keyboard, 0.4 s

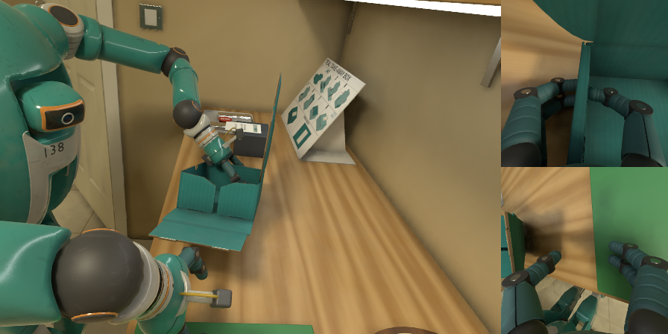R -30 402 335, 30 78 55, 2 57 -82, 70, tips 0 -44 144, 12 43 145, -12 43 145. L 43 441 739, 71 65 -26, -8 -30 -95, 5, tips 0 11 129, 12 -11 131, -12 -11 131. Base. Camera 466, 5 46 89, 99 -11 0

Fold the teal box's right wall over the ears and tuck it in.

R> d4 r3 w33 thumb 0 -1 1 L> s3 i9 l1 x5
